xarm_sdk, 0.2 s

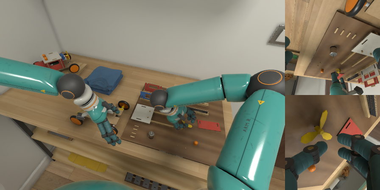R 462 -304 61, 14 -64 -76, 52 -60 61, 14, tips 0 -16 145, 12 15 147, -12 15 146. L 387 5 127, 7 -43 -90, 99 10 2, 120, tips 0 69 145, 12 -68 147, -12 -67 147. Base. Camera 63 -92 621, 71 0 -71, 3 -100 3
right.set_servo_cartesian([461.6, -303.7, 60.5, 141.3, 14.6, 29.8])
right.set_gripper_position(95)
right.move_thumb(0.0, -16.0, 145.4)
right.move_index(11.5, 15.0, 146.6)
right.move_middle(-11.5, 15.4, 146.2)
left.set_servo_cartesian([386.7, 5.1, 127.5, 178.5, 26.1, 95.3])
left.set_gripper_position(806)
left.move_thumb(0.0, 69.0, 145.2)
left.move_index(11.5, -68.1, 146.8)
left.move_middle(-11.5, -67.3, 147.0)
base.move(0.0, 0.0, 0.0)

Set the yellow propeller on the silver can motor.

right.set_servo_cartesian([461.5, -303.6, 56.1, 140.9, 14.4, 30.0])
right.set_gripper_position(97)
right.move_thumb(0.0, -15.8, 145.3)
right.move_index(11.5, 15.4, 146.7)
right.move_middle(-11.5, 14.9, 146.1)
left.set_servo_cartesian([386.7, 5.0, 127.3, 178.5, 26.1, 95.3])
left.set_gripper_position(808)
left.move_thumb(0.0, 68.9, 145.3)
left.move_index(11.5, -68.4, 146.7)
left.move_middle(-11.5, -67.6, 146.9)
base.move(-0.1, -0.1, 0.0)
